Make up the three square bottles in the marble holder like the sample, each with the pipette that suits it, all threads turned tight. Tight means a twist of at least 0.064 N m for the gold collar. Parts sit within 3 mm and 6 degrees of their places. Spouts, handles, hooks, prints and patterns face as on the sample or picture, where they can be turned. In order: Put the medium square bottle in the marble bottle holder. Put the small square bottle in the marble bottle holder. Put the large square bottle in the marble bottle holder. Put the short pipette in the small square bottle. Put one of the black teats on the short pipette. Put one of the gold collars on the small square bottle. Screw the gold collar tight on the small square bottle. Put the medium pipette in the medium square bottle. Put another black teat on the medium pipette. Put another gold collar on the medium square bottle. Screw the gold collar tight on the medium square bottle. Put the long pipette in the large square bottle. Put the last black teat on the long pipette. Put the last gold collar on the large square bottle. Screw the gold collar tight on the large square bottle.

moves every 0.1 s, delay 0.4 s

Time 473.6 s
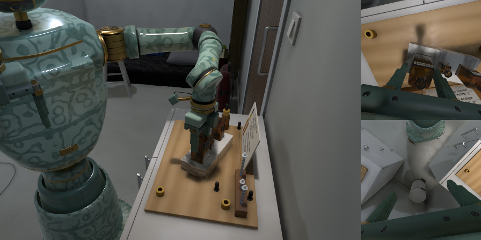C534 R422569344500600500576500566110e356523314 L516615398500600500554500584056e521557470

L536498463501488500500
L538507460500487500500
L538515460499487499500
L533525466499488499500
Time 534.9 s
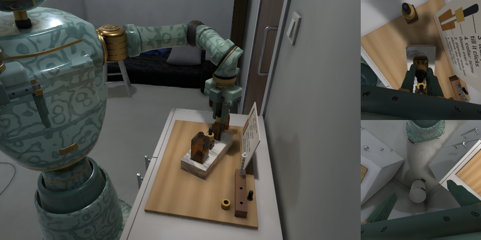C534 R422569344500600500576500566110e356523314 L534613424500600501552501414023e515562493

L499500500500555500500
L499500500499555500500
L499500500499556501500
L500500500499554501500
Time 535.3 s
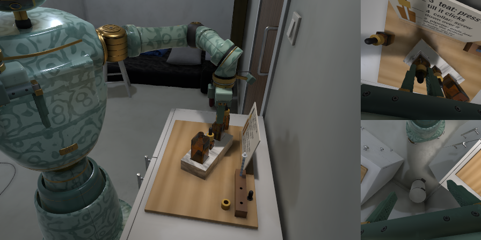C534 R422569344500600500576500566110e356523314 L533613424500600501472500404023e515563493

L499500500499546501500
L499500500499535500510
L499500500500520500508
hold
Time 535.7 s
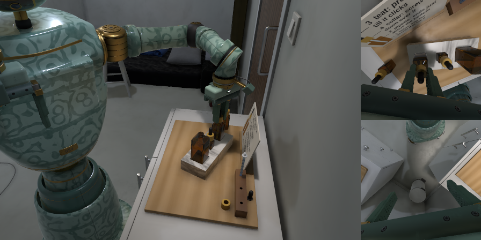C534 R422569344500600500576500566110e356523314 L534613424500600500410500456023e515564493

hold
L500499501500499500500
L500499501500489500500
L500499500500475500500
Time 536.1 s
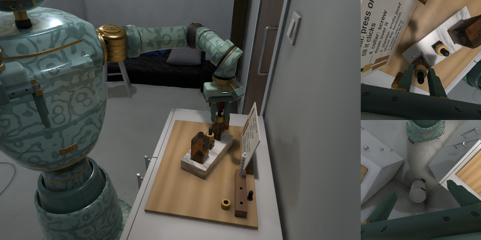C534 R422569344500600500576500566110e356523314 L533614424500600501401500488031e515564493

L500500500500461500500
L500500500500451500500
L499499500500446500500
L499499500501445500500
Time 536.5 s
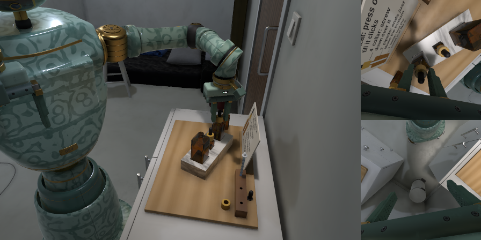C534 R422569344500600500576500566110e356523314 L533614424499600501405500470031e515564493

L499499501501445500500
L500499500501445500500
L500500500500445500500
L500500500500444500500e500496500
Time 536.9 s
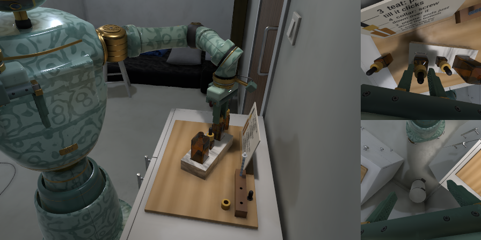C534 R422569344500600500576500566110e356523314 L533614424499600500453500412031e515563493

L500499501501444500500
L499499501501444500500
L499500500501445500500
L500500500501445500500
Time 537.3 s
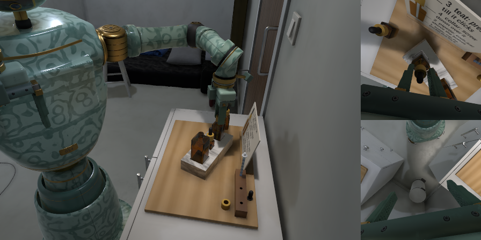C534 R422569344500600500576500566110e356523314 L533614424499600500533500406031e515563493

L500499500500444500500
L499499500500445500500
L499500501501445500500
L500500500501445500500
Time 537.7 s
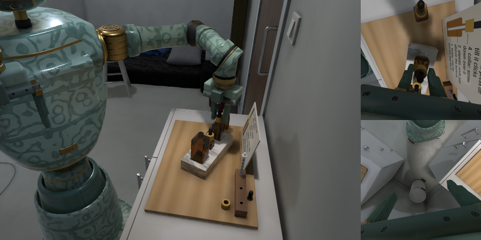C534 R422569344500600500576500566110e356523314 L534614424499600501592501462031e515562493

L500499500500445500500e500494501
L500499500500445500500
L500499501500445500500
L499500500501445500500
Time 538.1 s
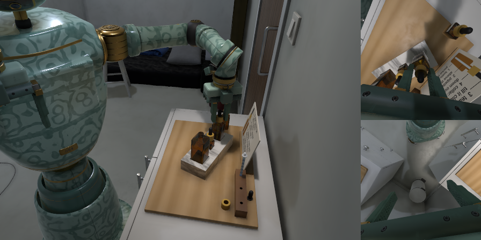C534 R422569344500600500576500566110e356523314 L533614424499600501591500542031e515561493

L499499500501445500500
L500499500500446500500
L500500501500454500500
L500500501500464500500
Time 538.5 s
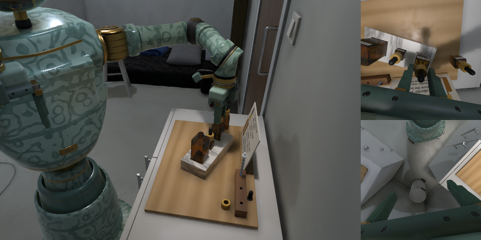C534 R422569344500600500576500566110e356523314 L533614424499600500520500598031e515560493

L499499500500480500500
L499499500
hold
L500500500500500500469
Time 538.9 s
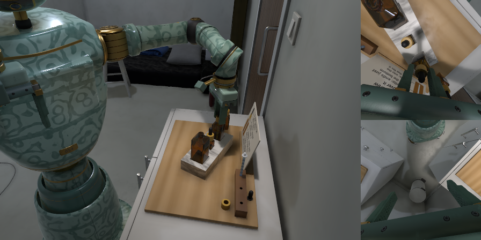C534 R422569344500600500576500566110e356523314 L534614424499600500463500593031e515559494

hold
hold
hold
hold
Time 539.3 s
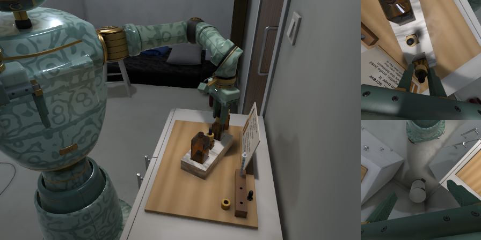C534 R422569344500600500576500566110e356523314 L533614424499600500457500590023e515559493

hold
L500499501500513500500
L500499501500527500500
L499500500500540500500
L499500500499550500500
L499499500499554500500
L500500500499555500500
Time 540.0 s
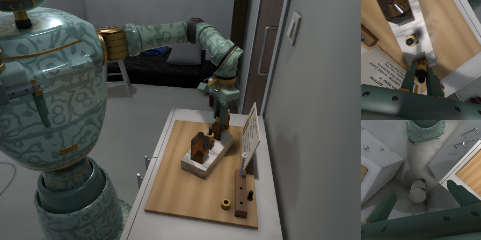C534 R422569344500600500576500566110e356523314 L534614424499600500476500597023e515560493

L500500500500556500500e500499501
L499500500500555500500
L499500500499556500500
L499500500499553500500
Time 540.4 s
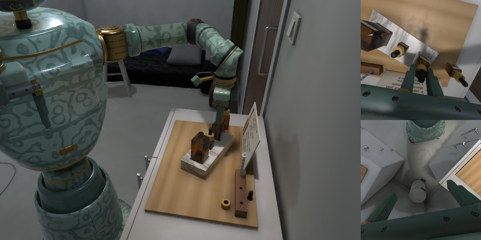C534 R422569344500600500576500566110e356523314 L534614424500600500542500591023e515561494

L499499500499540500500
L499499500500526500500
L500500500500520501500
L500500500500518501500
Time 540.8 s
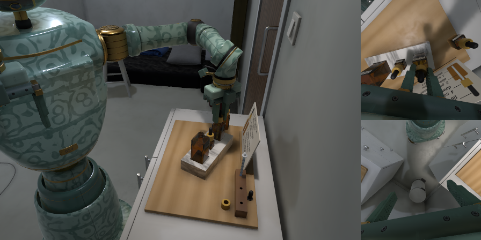C534 R422569344500600500576500566110e356523314 L534614424500600500598500521023e515561494

L499500500499518500500
L499500500499521500500
L500500500499533500500
L500500500500547500500
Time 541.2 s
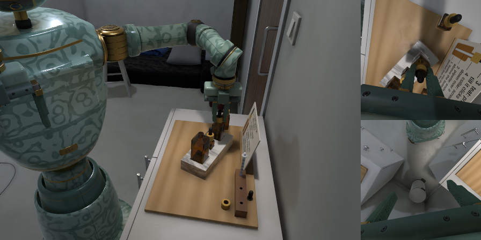C534 R422569344500600500576500566110e356523314 L534614424499600501599501487023e515561493

L499500500500554500500
L499500500499555500500e500499500
L499500500499556501500
L500500500499555501500
